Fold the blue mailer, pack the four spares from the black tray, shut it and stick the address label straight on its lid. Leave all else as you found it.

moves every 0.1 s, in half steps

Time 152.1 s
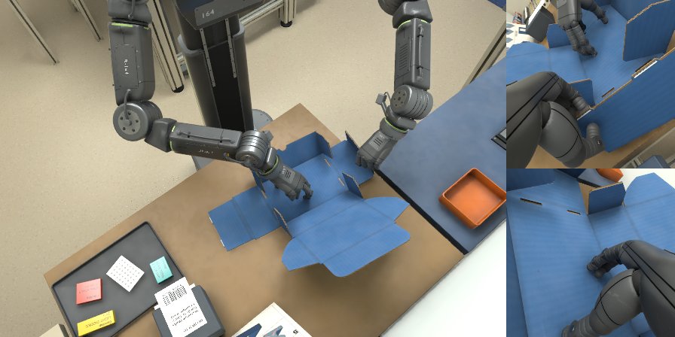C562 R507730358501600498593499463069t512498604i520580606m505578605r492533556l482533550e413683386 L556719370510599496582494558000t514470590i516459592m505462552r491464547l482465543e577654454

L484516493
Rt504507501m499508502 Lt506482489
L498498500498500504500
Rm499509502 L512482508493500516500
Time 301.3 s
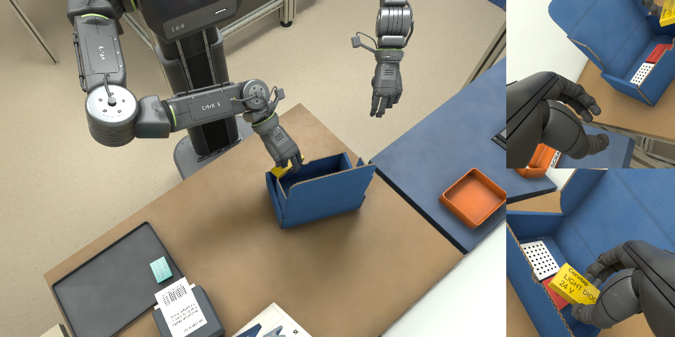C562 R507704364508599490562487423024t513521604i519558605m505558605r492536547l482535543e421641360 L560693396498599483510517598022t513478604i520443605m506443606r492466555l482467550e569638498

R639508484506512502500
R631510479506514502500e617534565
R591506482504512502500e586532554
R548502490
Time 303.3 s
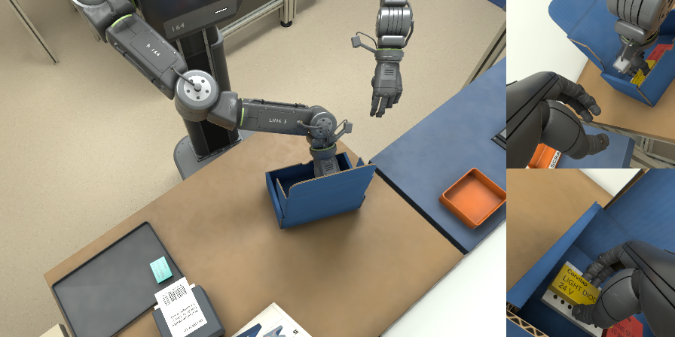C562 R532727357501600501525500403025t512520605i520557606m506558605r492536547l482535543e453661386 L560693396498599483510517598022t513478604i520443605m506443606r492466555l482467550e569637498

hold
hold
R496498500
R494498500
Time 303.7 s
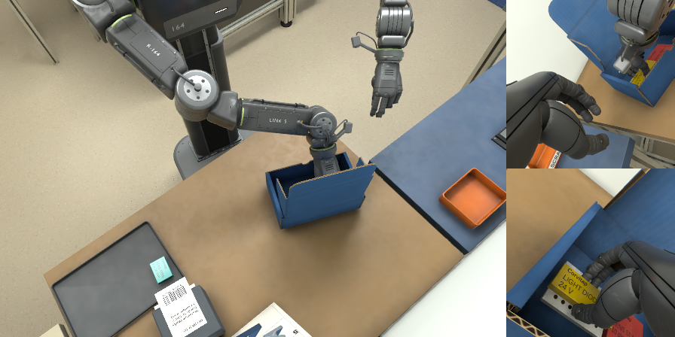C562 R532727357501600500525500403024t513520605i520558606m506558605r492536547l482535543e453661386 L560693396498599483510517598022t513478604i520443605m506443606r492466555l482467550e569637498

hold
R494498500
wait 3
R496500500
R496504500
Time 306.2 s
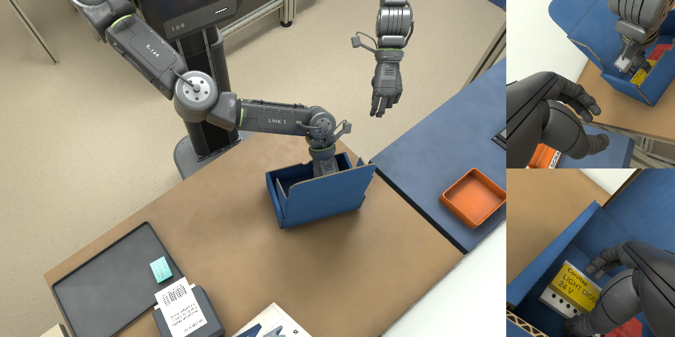C562 R532728357501600500525500403063t513502605i520577606m506578606r492534552l482533546e452661385 L560693396498599483510517598022t513478604i520443605m506443606r492466555l482467550e569637498

Rt500494499m500507499r500500503l500500502
Rm499500500r500500502l500500501
Rm500497501r500499503l500500501
R498496502r500500502l500500501
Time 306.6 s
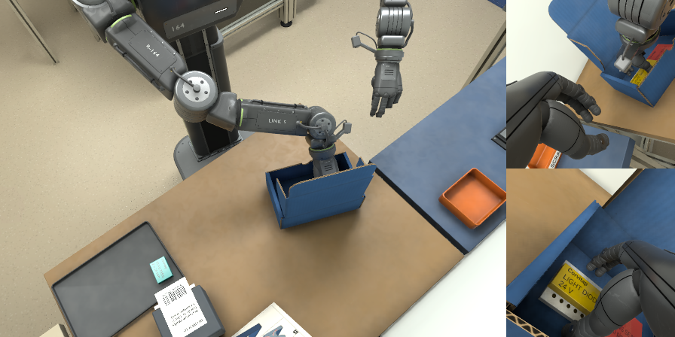C562 R532728357501600500525500403069t513498604i520580606m505581605r492534555l482533548e452661385 L560693396498599483510517598022t513478604i520443605m506443606r492466555l482467550e569637498

R498492500m500499500r500500501l500500501
R498484502l500500501
R496454502500498502500l500500501
R494422504498494502500
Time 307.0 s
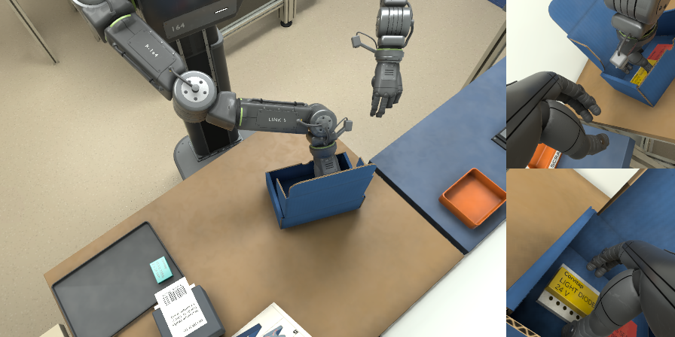C562 R532724357500600500526500403069t513498604i520580606m505580605r492534555l482533549e452660384 L560693396498599483510517598022t513478604i520443605m506443606r492466555l482467550e569637498

R488406508496484500500
R480408511494472498500
R471426513492462496500e443466438
R461446516490458496500e434472441
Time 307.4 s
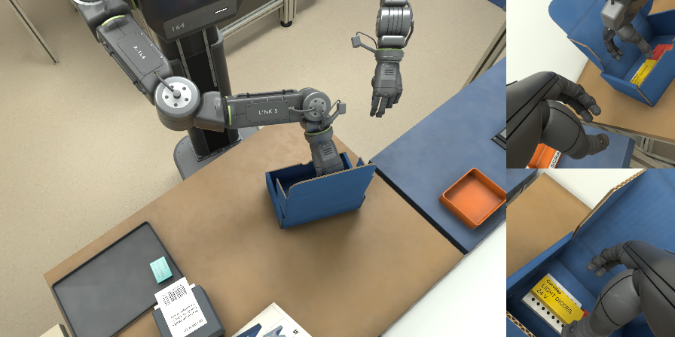C562 R529710359502600496540496408069t513498604i520580606m505580605r492534555l482533549e445654375 L560693396498599483510517598022t513478604i520443605m506443606r492466555l482467550e569637498

R437462521488456494500e417478437
R413468530488456494500e395482436
R387474533490464494500e383474437
R369478531494472494500e380460443
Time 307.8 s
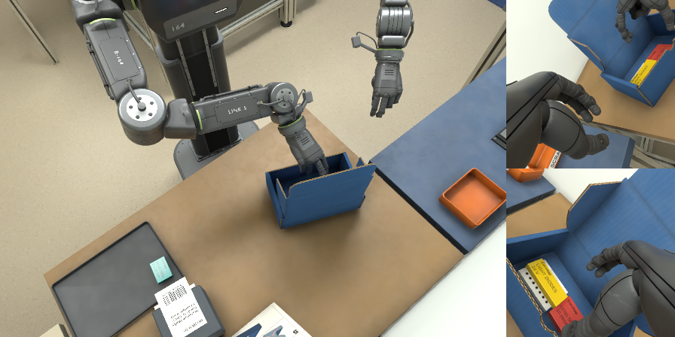C562 R516704362507599490559488420069t513498604i520580606m505580605r492534555l482533549e429651365 L560693396498599483510517598022t513478604i520443605m506443606r492466555l482467550e569637498

R359486520496482496500e376462453
R354490508e368470463
R355494488e367476475
R361498470502500502500
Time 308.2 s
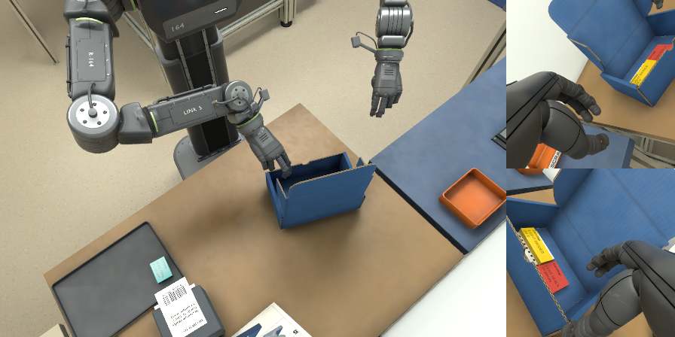C562 R493703363509599489564485424069t513498604i520580606m505580605r492534555l482533549e408645358 L560693396498599483510517598022t513478604i520443605m506443606r492466555l482467550e569637498

R368502447504504502500
R373506431504506504500
R379508419504510504500
R384508413502510504500
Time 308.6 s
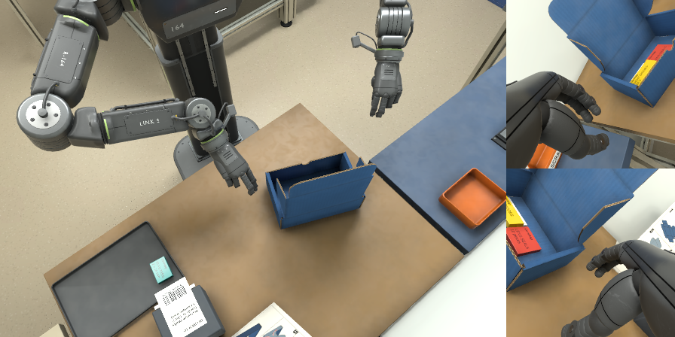C562 R473704352508599490561488422069t513498604i520580606m505580605r492534555l482533549e386643358 L560693396498599483510517598022t513478604i520443605m506443606r492466555l482467550e569637498

R388510409502510502500
R388510409502510502500
R388510409502510502500
R388510409502510502500e423478533
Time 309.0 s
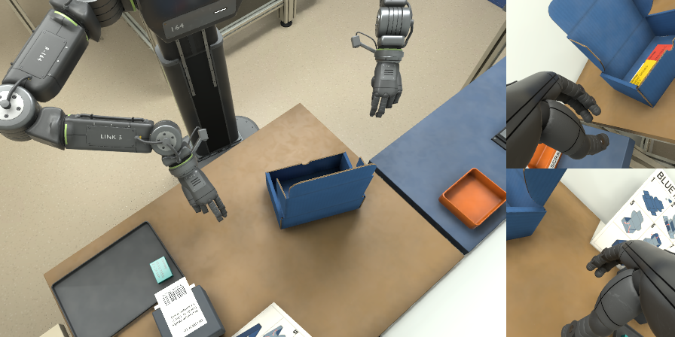C562 R455706337506599491557489418069t513498604i520580606m505580605r492534555l482533549e368641363 L560693396498599483510517598022t513478604i520443605m506443606r492466555l482467550e569637498

R390510408502512502500
R390508408502512502500
R390508408502512502500
R390510408502510502500
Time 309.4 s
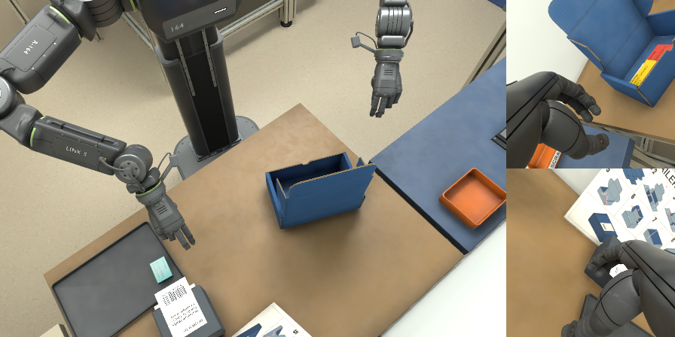C562 R437707322505600493552492415069t513498604i520580606m505580605r492534555l482533549e358638369 L560693396498599483510517598022t513478604i520443605m506443606r492466555l482467550e569637498

R394520412504510504500
R403532418504510504500e490496506
R427558439508508506500e510504494
R454580462510506508500e533516479
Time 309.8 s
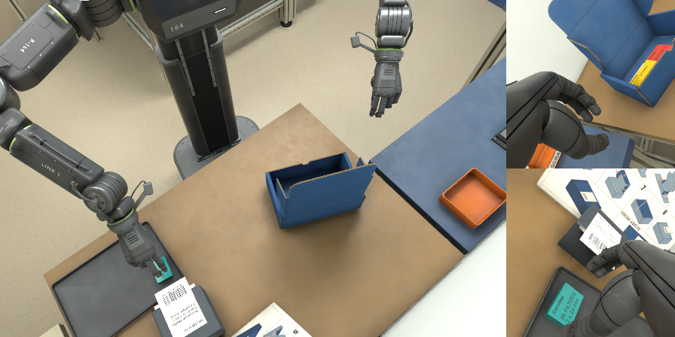C562 R423714309502600497548496412069t513498604i520580606m505580605r492534555l482533549e355637371 L560693396498599483510517598022t513478604i520443605m506443606r492466555l482467550e569637498

R479570483e531518481
R492542494e521514487
R498514500502500502500e512506494
R498502502
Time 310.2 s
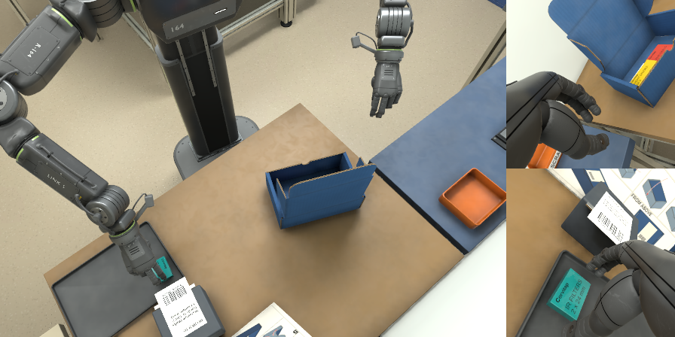C562 R421721308500600500547500412069t513498604i520580606m505580605r492534555l482533549e358639369 L560693396498599483510517598022t513478604i520443605m506443606r492466555l482467550e569638498

hold
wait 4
R500498504
hold
hold
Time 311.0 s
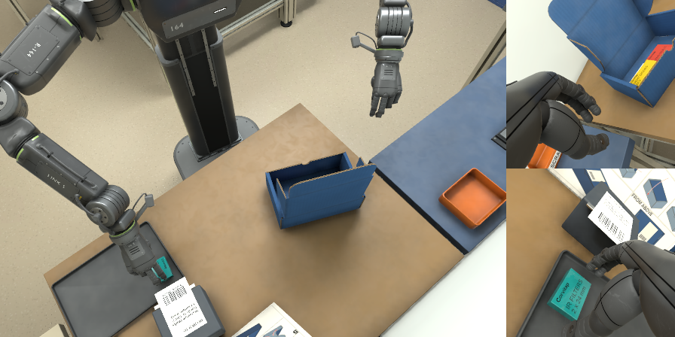C562 R421721308500600500547500412069t513498604i520580606m505580605r492534555l482533549e359639369 L560693396498599483510517598022t513478604i520443605m506443606r492466555l482467550e569637498

R500500502
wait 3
R506518498t500503501i500501500
R512536492500498500500t500509501i499498500m500497500
R512544492t500502500i500499499m500498500
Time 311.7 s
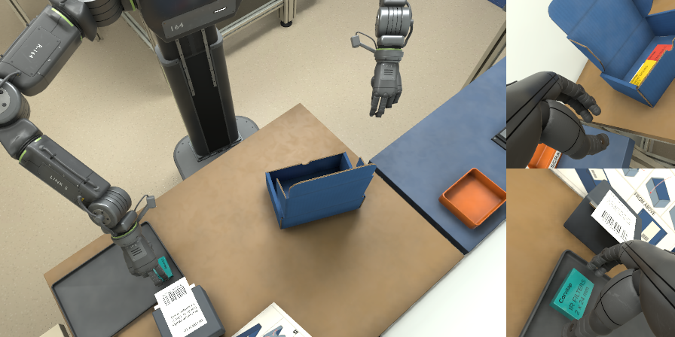C562 R422724307500600500547500412066t513501605i520580606m505580605r492534555l482533549e360641368 L560693396498599483510517598022t513478604i520443605m506443606r492466555l482467550e569637498

R508538492t500505500i500499500m500497500
R504524496t500497500i500499500m501500500
hold
Ri500499500m500501500
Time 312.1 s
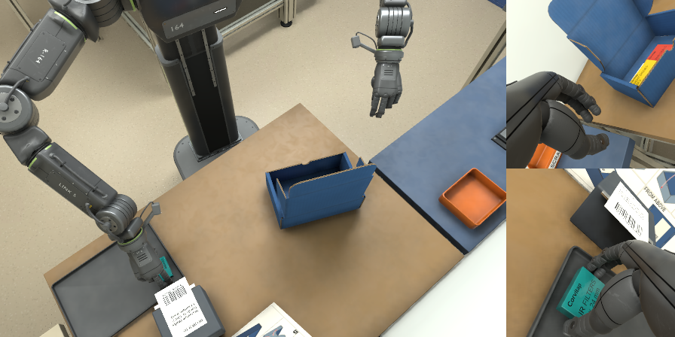C562 R423729306499600500548501412063t513502605i520578606m506578605r492534555l482533549e363643366 L560693396498599483510517598022t513478604i520443605m506443606r492466555l482467550e569637498

hold
hold
Rt500501500i500498500m500497500
Rt500507500i500493500m500491500
Rt500510500i500489500m500488500
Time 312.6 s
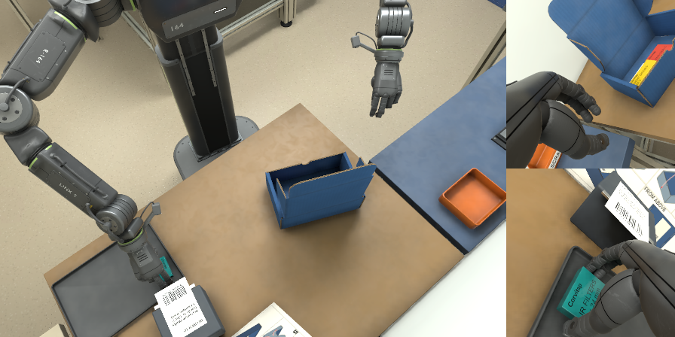C562 R423729306500600500548500412057t513504605i520574606m505573605r492534555l482533549e364644366 L560693396498599483510517598022t513478604i520443605m506443606r492466555l482467550e569637498

Rt500510500i500489500m500488500
Rt500499500i500501500m500499500
Rt500508500i499500500m500498499r500500499
Rt501518499i499496500m500495499r500500497l500500498
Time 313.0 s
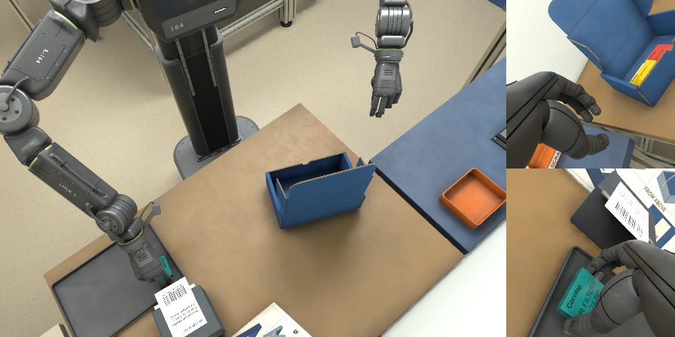C562 R423729306500600500548500412053t513505605i520571606m505571605r492534555l482533549e364644366 L560693396498599483510517598022t513478604i520443605m506443606r492466555l482467550e569637498

Rt501523498i499491499m500491498l501500498
R498496504t501520498m500490498
R496474508t501521497i500488499m500487497r500500498l501501498
R494446512498500498500r500500498l500500498
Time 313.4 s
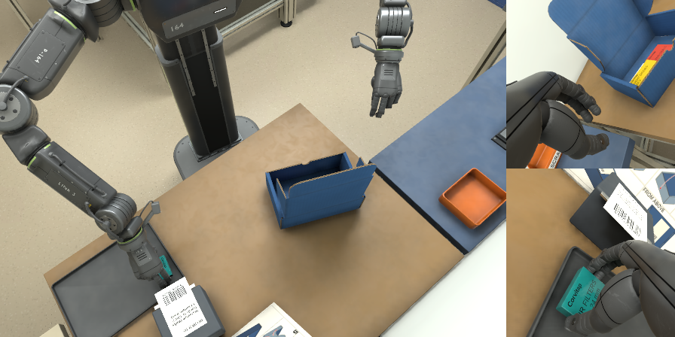C562 R423727306500600500548500412051t513507605i520571605m506570605r492534552l483534547e363643367 L560693396498599483510517598022t513478604i520443605m506443606r492466555l482467550e569637498

R497412514494500496500r500500498
R503392518490500494500m499488498r500500498l500500498
R529394535490496494500
R556414556490494494500i499490499m499489498r500500498l500501498e482474509
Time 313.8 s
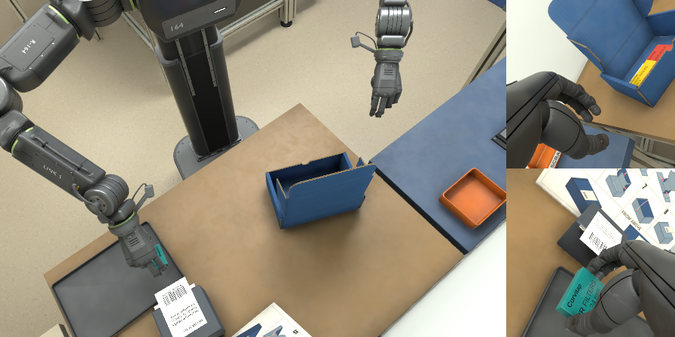C562 R425711310502600495548494413051t513507605i520570605m505570605r492534550l482534545e356638370 L560693396498599483510517598022t513478604i520443605m506443606r492466555l482467550e569637498

R583444577494492496500
R598470588496490496500
R606484592498490498500r499501499l500501499
R606490594498490498500
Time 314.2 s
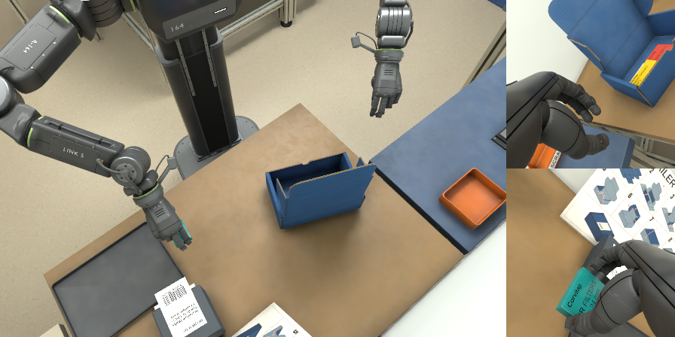C562 R441706323504600492553491415051t513507605i520570605m505570605r492534548l482535543e358637369 L560693396498599483510517598022t513478604i520443605m506443606r492466555l482467550e569638498

R606492596498490498500e559516468
R606492596498490496500e571514465
R606492594498490496500t500522497r500501499e579514465
R606492594498490496500e587518466
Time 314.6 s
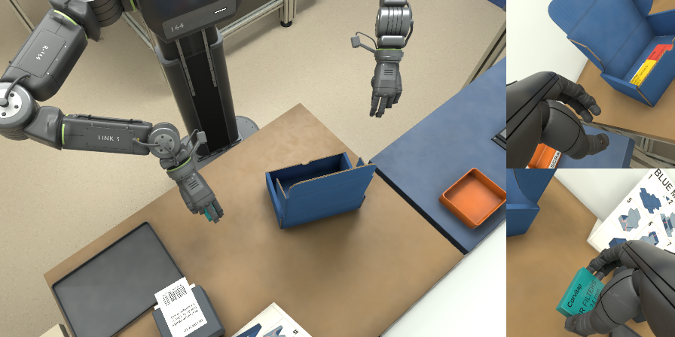C562 R459705338506599491557489418051t513507605i520570605m505570605r491535547l482535543e368640363 L560693396498599483510517598022t513478604i520443605m506443606r492466555l482467550e569637498

R604492594498488498500e595522470
R604492596498488498500e605522474
R606492594498490498500e611522477
R610494590498490498500e619522483
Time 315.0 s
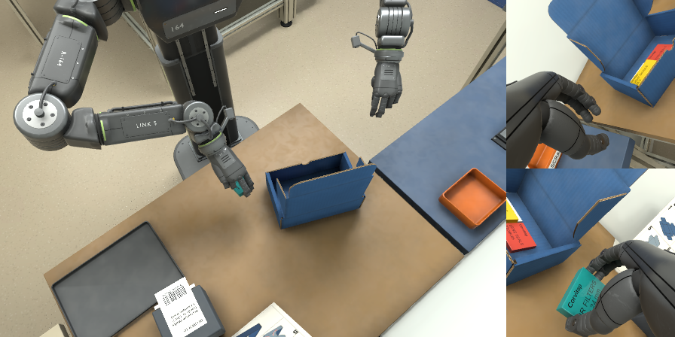C562 R476704353507599490562488422051t512507605i520570605m505570605r491536547l482535543e384643359 L560693396498599483510517598022t513478604i520443605m506443606r492466555l482467550e569637498

R615496577498492498500e628522491
R623498563498494498500e634522500
R628500543e637518510
R631506521500502500500e631516519
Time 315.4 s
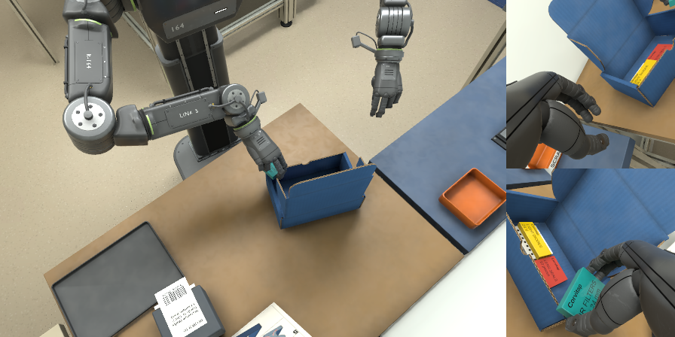C562 R497704363508599490564487424051t512507605i520570605m505570605r491536547l482535543e406646358 L560693396498599483510517598022t513478604i520443605m506443606r492466555l482467550e569638498

R619512481504512502500e619514525
R600518450508520504500e603512528
R562514447508520504500
hold
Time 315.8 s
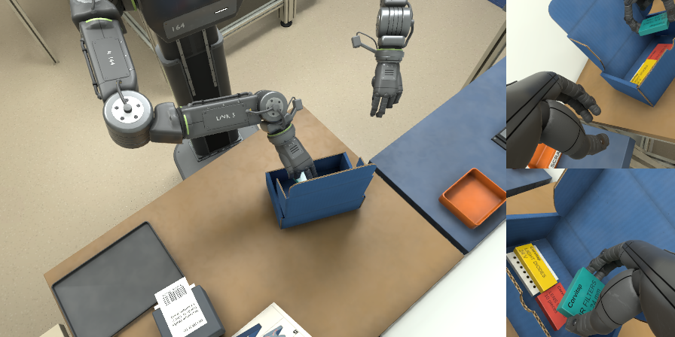C562 R513707357504600493557492418051t512507605i520570605m505570605r491536547l482535543e423648362 L561694396498599483510517598022t513478604i520443605m506443606r492466555l482467550e569637498

R505500486
hold
R498498498498500498500
hold
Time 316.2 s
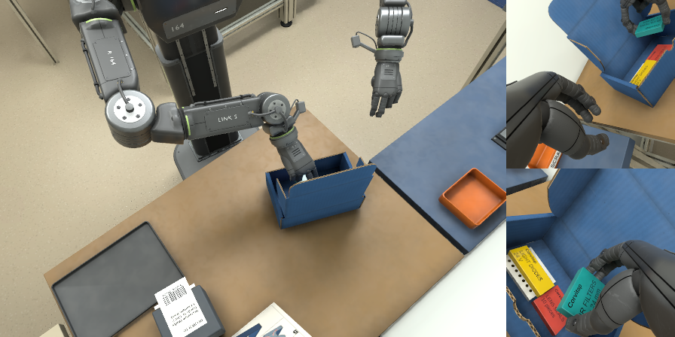C562 R513706356504600493556492417051t512507605i520570605m505570605r491536547l482535543e425648362 L560693396498599483510517598022t513478604i520443605m506443606r492466555l482467550e569637498

R498500500
Rt502522497r500501500
R496512498502506502500
R498534490508516506500
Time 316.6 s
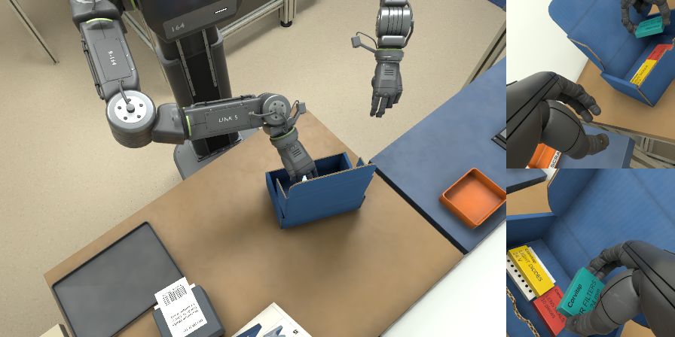C562 R513708356504600493555492417051t513507605i520570605m505570605r492536547l482535543e425649362 L560693396498599483510517598022t513478604i520443605m506443606r492466555l482467550e569637498

R501554486512526508500
R501564482512534508500
R501566486508536504500
R500564490504538502500e537534530
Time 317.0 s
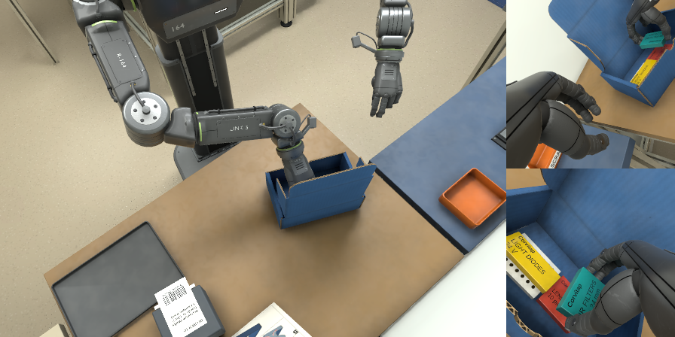C562 R513718353500600500539500408051t513507605i520570605m505570605r492536547l482535543e430654366 L560694396498599483510517598022t513478604i520443605m506443606r492466555l482467550e569637498

R498558492500534500500
R498548496500526500500
R498534498498518498500
hold
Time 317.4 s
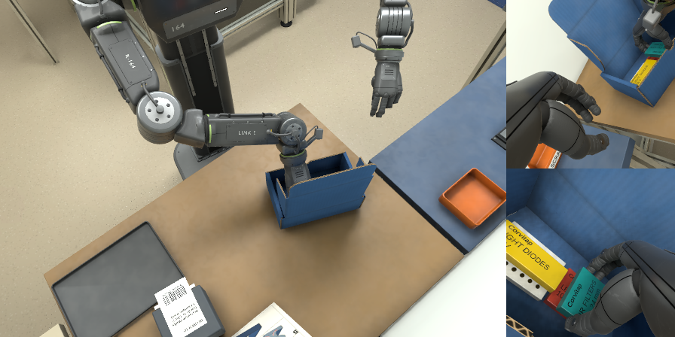C562 R514726352500600500525500403051t513507605i520570605m505570605r492536547l482535543e434659370 L560693396498599483510517598022t513478604i520443605m506443606r492466555l482467550e569637498

hold
R496500502500500500500
hold
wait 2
R498502500
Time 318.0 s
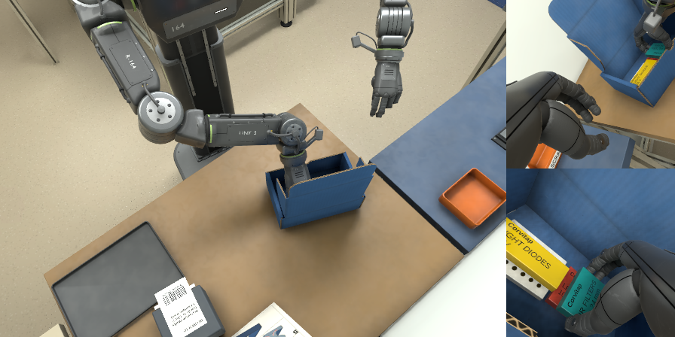C562 R513727352500600500524500403051t513507605i520570605m505570605r492536547l482535543e435660371 L560693396498599483510517598022t513478604i520443605m506443606r492466555l482467550e569638498

R498506500
R498510500
R498498500
hold
